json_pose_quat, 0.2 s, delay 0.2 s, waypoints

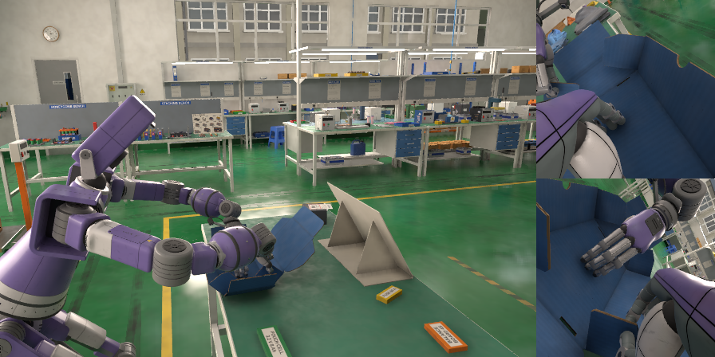R 637 -115 68, 39 12 -91, -9 99 10, 0, tips 16 37 106, 19 51 108, 6 46 65, -10 42 57. L 548 41 15, 1 -2 -100, -4 100 -2, 96, tips 15 9 122, 21 -106 124, 6 -108 124, -12 -107 121. Base. Camera 332 -1288 691, 25 94 -24, 97 -26 -2
{"right": {"position": [0.637, -0.115, 0.068], "rotation": [0.204, -0.033, 0.977, 0.056], "gripper": 0.000, "thumb": [0.016, 0.037, 0.106], "index": [0.019, 0.051, 0.108], "middle": [0.006, 0.046, 0.065], "ring": [-0.010, 0.042, 0.057]}, "left": {"position": [0.548, 0.041, 0.015], "rotation": [0.006, -0.021, 1.000, -0.009], "gripper": 0.096, "thumb": [0.015, 0.009, 0.122], "index": [0.021, -0.106, 0.124], "middle": [0.006, -0.108, 0.124], "ring": [-0.012, -0.107, 0.121]}, "base": [0.000, 0.000, 0.000]}

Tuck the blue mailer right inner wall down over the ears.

{"right": {"position": [0.601, -0.116, 0.040], "rotation": [0.211, -0.038, 0.975, 0.057], "gripper": 0.001, "thumb": [0.020, 0.056, 0.093], "index": [0.024, 0.035, 0.094], "middle": [0.006, 0.046, 0.063], "ring": [-0.010, 0.042, 0.056]}, "left": {"position": [0.547, 0.044, -0.001], "rotation": [0.000, -0.020, 1.000, 0.000], "thumb": [0.012, 0.007, 0.122], "middle": [0.003, -0.107, 0.126], "ring": [-0.013, -0.106, 0.122]}, "base": [0.000, 0.000, 0.001]}
